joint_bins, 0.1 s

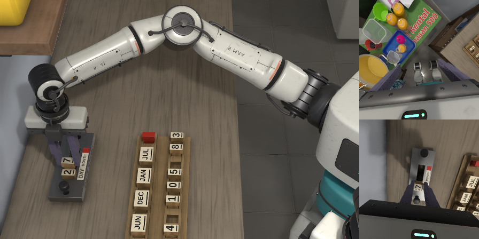R joints -40 123 14 57 -52 81 -60, 449 -618 62, 0 0 -100, -64 76 0, 31. L joints 144 10 -116 68 143 -100 50, 437 60 288, 0 0 -100, 0 -100 0, 128. Torso joints 211. Base. Camera 825 111 1072, -48 -46 -75, -67 74 -2

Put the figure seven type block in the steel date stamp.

126 128 128 129 128 125 128 1 128 128 128 128 128 128 128 255 128 128 128 128
